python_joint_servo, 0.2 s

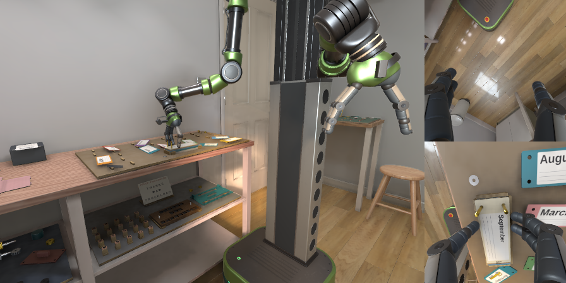R joints 40 -2 81 31 -105 51, 349 -378 57, 0 0 -100, 0 -100 0, 54, tips 0 -36 145, 12 35 146, -12 35 147. L joints 22 -12 116 -42 -110 -89, 321 391 214, 0 0 -100, -58 82 0, 126, tips 0 75 145, 12 -74 147, -12 -74 147. Torso joints 839. Base. Camera 872 527 295, -63 -74 -22, -76 65 -3
right.servo_j([0.707, -0.039, 1.412, 0.534, -1.827, 0.883])
right.gripper.move(0.054)
right.move_thumb(0.000, -0.036, 0.145)
right.move_index(0.012, 0.035, 0.146)
right.move_middle(-0.012, 0.035, 0.147)
left.servo_j([0.381, -0.201, 2.031, -0.729, -1.918, -1.561])
left.gripper.move(0.126)
left.move_thumb(0.000, 0.075, 0.145)
left.move_index(0.012, -0.074, 0.147)
left.move_middle(-0.012, -0.074, 0.147)
torso.move(0.839)
base.move(0.000, 0.000, 0.000)

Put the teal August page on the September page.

right.servo_j([0.706, -0.049, 1.457, 0.540, -1.858, 0.902])
right.gripper.move(0.052)
right.move_thumb(0.000, -0.034, 0.145)
right.move_index(0.012, 0.034, 0.146)
right.move_middle(-0.012, 0.033, 0.147)
